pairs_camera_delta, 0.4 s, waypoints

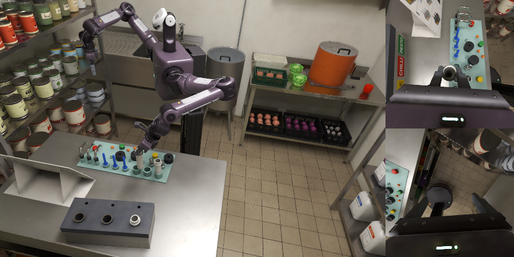R -631 -377 1604, -6 77 63, -34 -61 72, 110. L -266 105 1239, -60 53 60, 24 -60 76, 32. Base. Camera 1109, 6 -77 -63

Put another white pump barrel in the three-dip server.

R: position x=-1 y=+1 z=-1 | L: position x=-80 y=+55 z=-117 rotation rx=+1.5 ry=-19.0 rz=-15.1 grip=-5 | base forward=+0 left=+0 turn_left=+0.0
